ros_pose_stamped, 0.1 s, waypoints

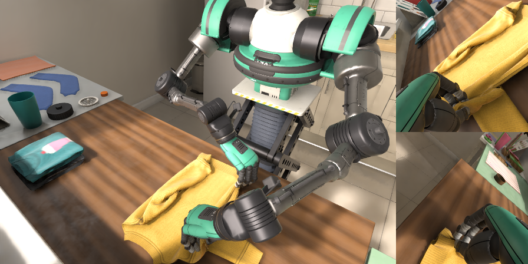R 378 104 26, 0 3 -100, 0 100 3, 0, tips 16 44 122, 23 57 126, 5 53 124, -12 49 122, -28 51 110. L 606 143 38, -1 0 -100, 1 100 0, 0, tips 17 -45 122, 23 -59 126, 3 -56 124, -12 -52 122, -28 -54 109. Base. Camera 874 333 563, -64 -51 -58, -63 78 0
right_pose: {position: {x: 0.3777, y: 0.1037, z: 0.0259}, orientation: {x: 0.002, y: 1.000, z: 0.014, w: 0.000}}
right_gripper: {position: 0.0000}
right_thumb: {thumb_x: 0.0161, thumb_y: 0.0443, thumb_z: 0.1221}
right_index: {index_x: 0.0233, index_y: 0.0567, index_z: 0.1259}
right_middle: {middle_x: 0.0045, middle_y: 0.0529, middle_z: 0.1241}
right_ring: {ring_x: -0.0123, ring_y: 0.0489, ring_z: 0.1219}
right_little: {little_x: -0.0278, little_y: 0.0511, little_z: 0.1095}
left_pose: {position: {x: 0.6055, y: 0.1429, z: 0.0379}, orientation: {x: -0.003, y: -1.000, z: 0.002, w: 0.003}}
left_gripper: {position: 0.0000}
left_thumb: {thumb_x: 0.0174, thumb_y: -0.0453, thumb_z: 0.1217}
left_index: {index_x: 0.0234, index_y: -0.0593, index_z: 0.1259}
left_middle: {middle_x: 0.0035, middle_y: -0.0560, middle_z: 0.1242}
left_ring: {ring_x: -0.0125, ring_y: -0.0518, ring_z: 0.1216}
left_little: {little_x: -0.0278, little_y: -0.0540, little_z: 0.1092}
base: {forward: 0.0000, left: 0.0000, turn_left: 0.000}

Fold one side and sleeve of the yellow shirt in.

right_pose: {position: {x: 0.3771, y: 0.1087, z: 0.0200}, orientation: {x: 0.002, y: 1.000, z: 0.001, w: -0.001}}
right_thumb: {thumb_x: 0.0186, thumb_y: 0.0677, thumb_z: 0.1102}
right_index: {index_x: 0.0199, index_y: 0.0381, index_z: 0.1178}
right_middle: {middle_x: 0.0044, middle_y: 0.0473, middle_z: 0.1214}
right_ring: {ring_x: -0.0123, ring_y: 0.0497, ring_z: 0.1218}
right_little: {little_x: -0.0276, little_y: 0.0529, little_z: 0.1095}
left_pose: {position: {x: 0.6045, y: 0.1550, z: 0.0223}, orientation: {x: -0.017, y: -1.000, z: -0.001, w: 0.000}}
left_thumb: {thumb_x: 0.0192, thumb_y: -0.0663, thumb_z: 0.1103}
left_index: {index_x: 0.0204, index_y: -0.0419, index_z: 0.1184}
left_middle: {middle_x: 0.0046, middle_y: -0.0501, middle_z: 0.1211}
left_ring: {ring_x: -0.0125, ring_y: -0.0527, ring_z: 0.1216}
left_little: {little_x: -0.0277, little_y: -0.0544, little_z: 0.1092}
base: {forward: 0.0001, left: 0.0001, turn_left: 0.000}
